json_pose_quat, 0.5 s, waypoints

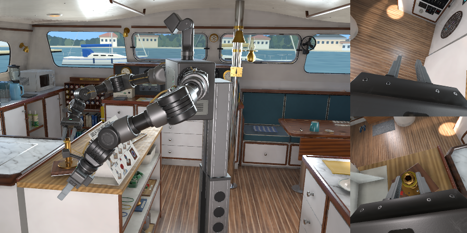R 674 -189 183, 21 64 -74, 95 -31 0, 38. L 592 499 192, 63 -11 -77, -17 -99 0, 37. Camera 404 1560 707, -18 -96 -23, -98 18 1
{"right": {"position": [0.674, -0.189, 0.183], "rotation": [0.214, -0.754, -0.547, -0.294], "gripper": 0.038}, "left": {"position": [0.592, 0.499, 0.192], "rotation": [0.028, 0.936, -0.080, 0.341], "gripper": 0.037}}

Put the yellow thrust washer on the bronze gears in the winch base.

{"right": {"position": [0.674, -0.189, 0.128], "rotation": [0.213, -0.754, -0.547, -0.294], "gripper": 0.029}, "left": {"position": [0.592, 0.499, 0.191]}}
